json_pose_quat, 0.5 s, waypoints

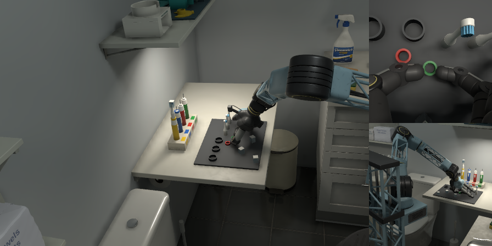R 748 86 846, 52 7 -85, 28 -95 10, 16, tips 0 -22 157, 30 116 165, 0 18 159, -30 120 161. Base. Camera 34 1268 1800, 55 -65 -52, -81 -58 -12
{"arm": {"position": [0.748, 0.086, 0.846], "rotation": [0.007, 0.950, 0.151, 0.272], "gripper": 0.016, "thumb": [0.000, -0.022, 0.157], "index": [0.030, 0.116, 0.165], "middle": [0.000, 0.018, 0.159], "ring": [-0.030, 0.120, 0.161]}, "base": [0.000, 0.000, 0.000]}

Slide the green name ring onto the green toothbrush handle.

{"arm": {"position": [0.744, 0.083, 0.866], "rotation": [0.005, 0.950, 0.151, 0.272], "gripper": 0.002, "thumb": [0.000, -0.018, 0.156], "index": [0.030, 0.107, 0.171], "middle": [0.000, 0.013, 0.158], "ring": [-0.030, 0.110, 0.169]}}
